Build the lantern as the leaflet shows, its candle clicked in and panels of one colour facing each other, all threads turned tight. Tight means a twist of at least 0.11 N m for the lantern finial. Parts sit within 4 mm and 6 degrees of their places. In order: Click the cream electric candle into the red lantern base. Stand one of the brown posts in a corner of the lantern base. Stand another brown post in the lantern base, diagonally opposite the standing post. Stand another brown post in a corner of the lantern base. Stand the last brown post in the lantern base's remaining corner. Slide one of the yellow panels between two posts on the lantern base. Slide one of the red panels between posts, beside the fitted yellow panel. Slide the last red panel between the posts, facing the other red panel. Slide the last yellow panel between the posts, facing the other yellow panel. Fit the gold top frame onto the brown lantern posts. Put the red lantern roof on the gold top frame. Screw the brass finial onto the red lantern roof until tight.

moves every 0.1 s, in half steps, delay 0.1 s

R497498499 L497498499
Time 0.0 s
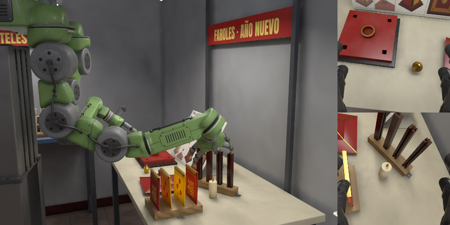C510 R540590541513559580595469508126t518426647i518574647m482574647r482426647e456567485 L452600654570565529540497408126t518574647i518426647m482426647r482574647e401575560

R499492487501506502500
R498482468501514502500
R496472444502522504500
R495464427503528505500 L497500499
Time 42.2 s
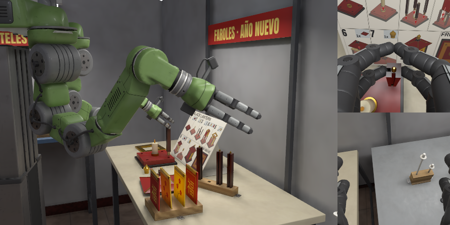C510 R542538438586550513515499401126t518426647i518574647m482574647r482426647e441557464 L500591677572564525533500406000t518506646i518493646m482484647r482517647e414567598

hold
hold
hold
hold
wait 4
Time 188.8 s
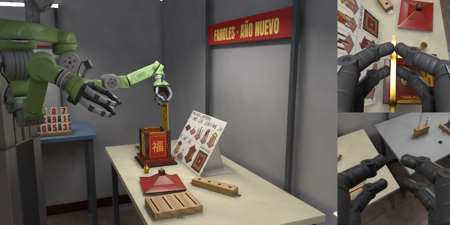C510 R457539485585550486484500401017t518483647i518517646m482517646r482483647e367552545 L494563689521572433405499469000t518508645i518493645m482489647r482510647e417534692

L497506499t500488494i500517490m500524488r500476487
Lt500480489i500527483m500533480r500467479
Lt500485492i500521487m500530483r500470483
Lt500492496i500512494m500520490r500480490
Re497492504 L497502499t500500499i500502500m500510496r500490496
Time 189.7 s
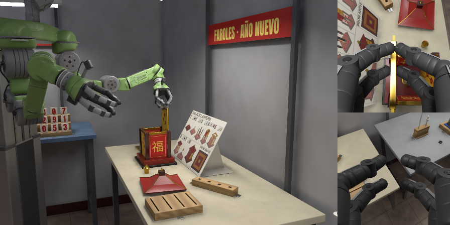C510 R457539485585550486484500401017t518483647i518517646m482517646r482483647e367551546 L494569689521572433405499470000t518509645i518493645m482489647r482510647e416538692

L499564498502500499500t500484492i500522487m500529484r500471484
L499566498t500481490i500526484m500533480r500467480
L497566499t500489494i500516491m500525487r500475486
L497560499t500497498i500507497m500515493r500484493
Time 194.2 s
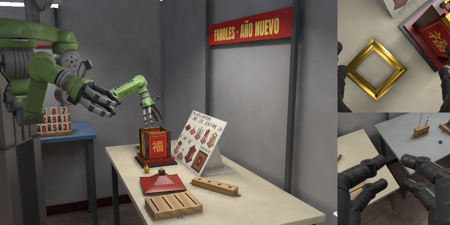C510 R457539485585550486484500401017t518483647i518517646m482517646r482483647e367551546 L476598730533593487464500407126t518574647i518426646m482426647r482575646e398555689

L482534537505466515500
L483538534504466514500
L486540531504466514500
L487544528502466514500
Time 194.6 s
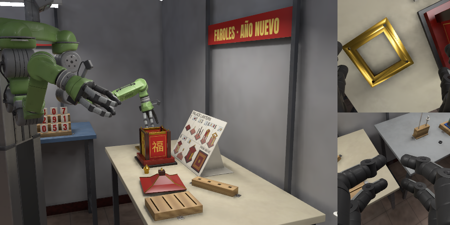C510 R457539485585550486484500401017t518483647i518517646m482517646r482483647e367551546 L473606739525597496488499401126t518574647i518426646m482426647r482574647e399556690

L488546526500466515500
L489546523500466515500
L490548522500466515500
L491550519499466516500
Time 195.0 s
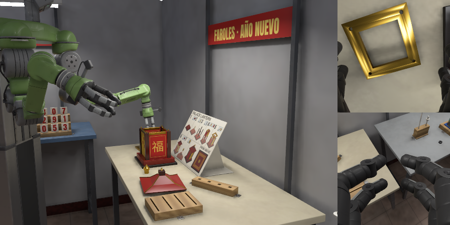C510 R457539485585550486484500401017t518483647i518517646m482517646r482483647e367551546 L470616744513599501514499401126t518574647i518426646m482426647r482574647e403556693

L492550517498466514500
L492550517497468512500
L493550514496472511500
L493546510499484507500
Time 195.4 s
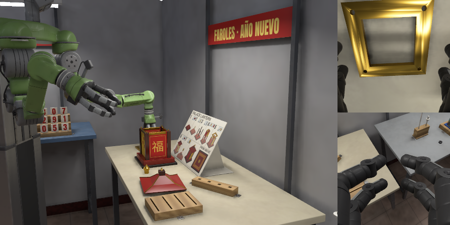C510 R457539485585550486484500401017t518483647i518517646m482517646r482483647e367551546 L469628748502600500538499407126t518574647i518426646m482426647r482574647e408555698

L495538504501494502500
L496522502
hold
hold
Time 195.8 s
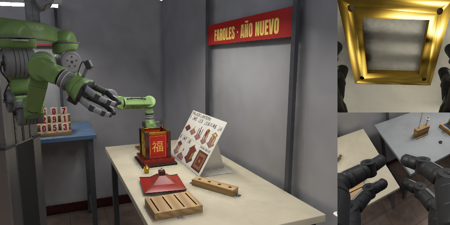C510 R457539486585550486484500401017t518483647i518517646m482517646r482483647e367551546 L468635750500600500542500409126t518574647i518426646m482426647r482574647e411556700

hold
hold
Lt500505498i500496498m500495498r500504498
Lt500514492i500486493m500486493r500514493
Lt500522485i500477486m500477486r500523486
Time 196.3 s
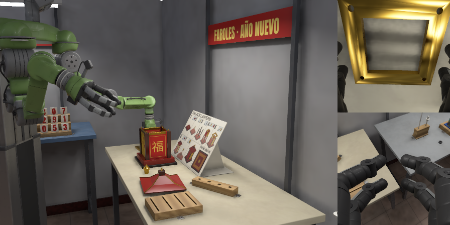C510 R457539485585550486483500401017t518483647i518517646m482517646r482483647e367551546 L468635749500600500542500409126t518575646i518425646m482425647r482575646e411556700

Lt500521483i500477484m500477484r500523484e503510501
Lt500514488i500484488r500516488
hold
hold
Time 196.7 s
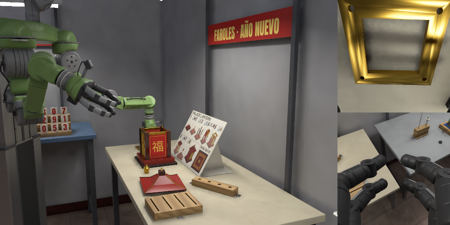C510 R457539485585550486484500401017t518483647i518517646m482517646r482483647e367551546 L468635750500600500542500409126t518599629i518401631m482401632r482599632e411556700

hold
L496516497t500497501i500503502m500503501r500497501
L496534497t500498501i500504503m500503502r500497502
L496542497498500501500t500489507i500518511m500516511r500484511
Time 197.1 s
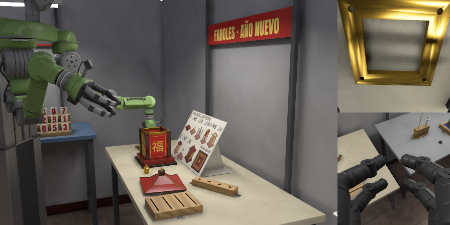C510 R457539485585550486484500401017t518483647i518517646m482517646r482483647e367551546 L468636749500600500542500409126t518600628i518399630m482399629r482601629e411557700

L499540498t500498502i500501501m500502501r500498501
L499534498t500489507i500515509m500517510r500484510
L497526499t500503499i500494496m500495496r500505496
L497512499r500505496
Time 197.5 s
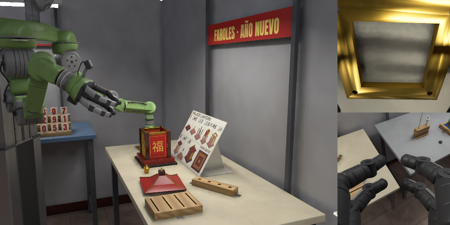C510 R457539486585550486484500401017t518483647i518517646m482517646r482483647e367551546 L468645749500600499542499409126t518593632i518408636m482409636r482592636e413558702

Lt500505497r500508494
hold
Lt500496503i500501500m500502501r500498501
Lt500495504i500504501m500505503r500495503
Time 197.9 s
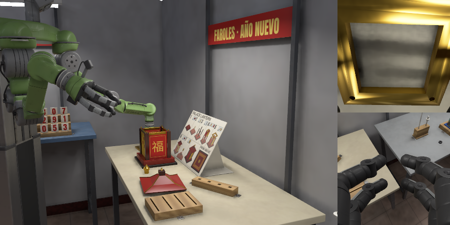C510 R457539485585550486484500401017t518483647i518517646m482517646r482483647e367551546 L468647749500600499542499409126t518596631i518404633m482404633r482596633e413558702

Lt500495504i500504502m500505503r500495503
Lt500496503i500505503m500505503r500495503
Lt500496503i500505504m500504503r500496503
Lt500497503i500505504m500506504r500495504
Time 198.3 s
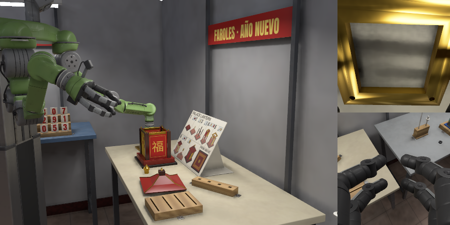C510 R457539485585550486484500401017t518483647i518517646m482517646r482483647e367551546 L468647749500600499542500409126t518590636i518408635m482409635r482591635e413558702

Lt500497503i500505504m500505504r500495504
Lt500496503i500505504m500505504r500495504
Lt500495504i500506504m500505504r500494504
Lt500495503i500502501m500501500r500499500
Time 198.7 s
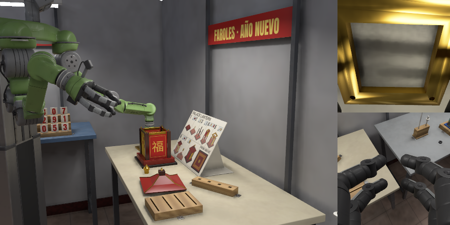C510 R457539485585550486484500401017t518483647i518517646m482517646r482483647e367551546 L468647749500600500542500409126t518586639i518413639m482413639r482587639e413558702

Lt500489505i500520508m500520508r500480508
Lt500475508i500541511m500542511r500459511
L497500499t500463509i500560510m500560510r500441509
L497496499
L497492499
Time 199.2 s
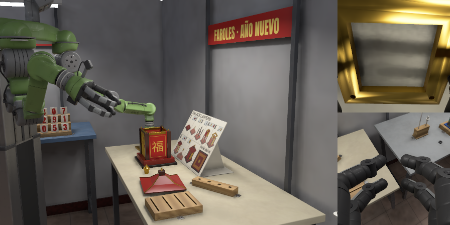C510 R457539485585550486484500401017t518483647i518517646m482517646r482483647e367551546 L468646749500600500542500409126t518583641i518416640m482416640r482583641e413558702

L500484500i500558509
L500474500
L497472499
L497474499
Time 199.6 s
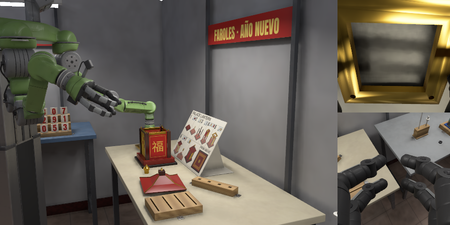C510 R457539486585550486483500401017t518483647i518517646m482517646r482483647e367551546 L468643749500600500542500409126t518583641i518416640m482416640r482583641e412558701

L497482499
hold
hold
hold
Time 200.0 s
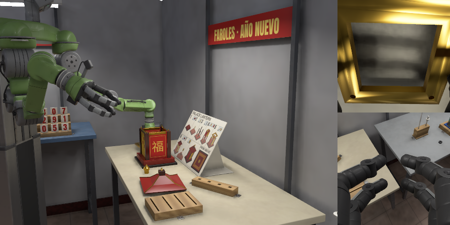C510 R457539485585550486483500401017t518483647i518517646m482517646r482483647e367551546 L468640749500600499542500409126t518583641i518416640m482416640r482583641e411557701

L502474495
L505448491502502499500
Re500498500 L509426482504504489500e476510472
L514416474507508481500
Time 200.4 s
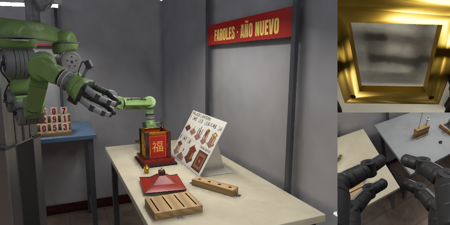C510 R457539486585550486483500401017t518483647i518517646m482517646r482483647e367551546 L469634748501600500541500409126t518583641i518416640m482416640r482583641e411556699

L518408467511510475500
L521404464510512473500
L523404460510512473500
L526404461510512473500
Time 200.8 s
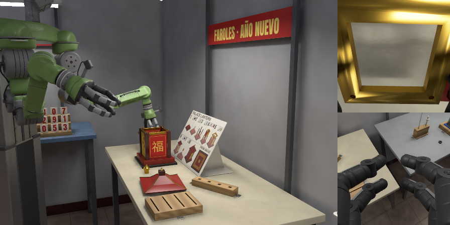C510 R457539485585550486483500401017t518483647i518517646m482517646r482483647e367551546 L474614741520598507534500406126t518583641i518416640m482416640r482583641e402559690

L526408461507512472500
L527410459507512472500
L531414453507512472500
L535418448505512473500
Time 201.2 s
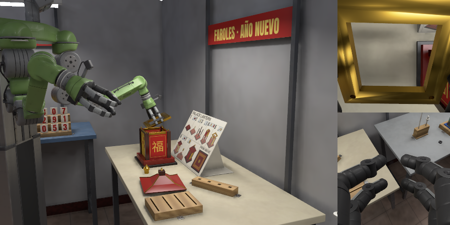C510 R457539485585550486483500401017t518483647i518517646m482517646r482483647e367551546 L481595733540591511526500403126t518583641i518416640m482416640r482583641e396558683

L541426441504512471500
L546436437504512471500
L545448435505512473500
L544456438503510474500
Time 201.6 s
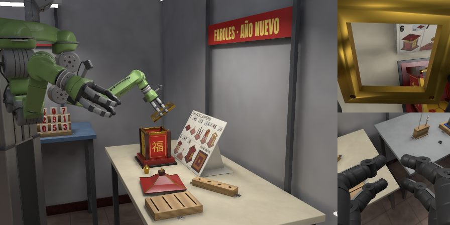C510 R457539485585550486483500401017t518483647i518517646m482517646r482483647e367551546 L491580720558581510517500402126t518583641i518416640m482416640r482583641e393559678

L538466445501508478500
L532474454501508482500
L517486475501506488500
L503494492500502496500
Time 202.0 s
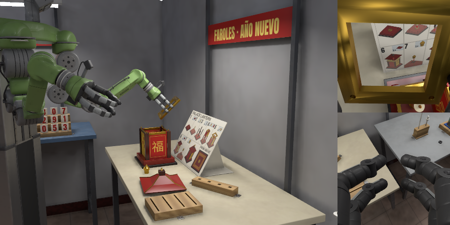C510 R457539485585550486483500401017t518483647i518517646m482517646r482483647e367551546 L499573709570571508511500401126t518583641i518416640m482416640r482583641e392560675

L498498501
hold
L498498501 B500499501
Lt500466509i500559509m500559509 B500495508
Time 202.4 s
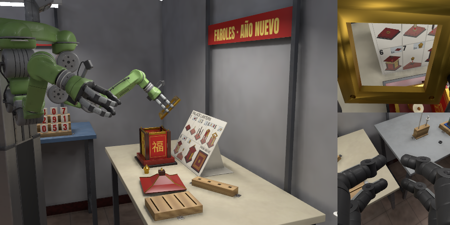C510 R457539485585550486484500401017t518483647i518517646m482517646r482483647e367551546 L499573709570571508511500401126t518583641i518416640m482416640r482583641e392561674

B501486521
B502474536
B503464549
B504457559
